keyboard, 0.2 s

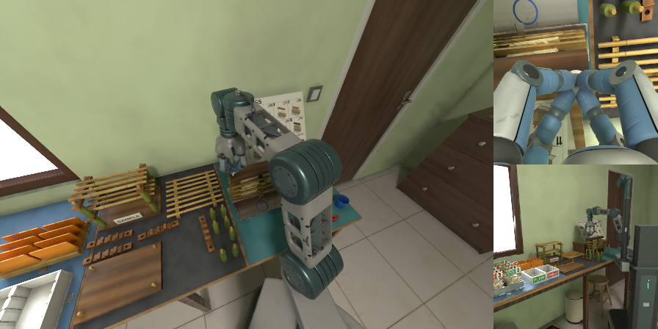R -55 462 446, 0 100 1, -86 0 50, 9, tips 0 -14 155, 14 0 155, 0 14 155, -14 0 155. Base. Head 25 45. Camera 706, 0 71 71, 100 0 0

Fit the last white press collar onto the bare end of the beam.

> f8 s1 x9
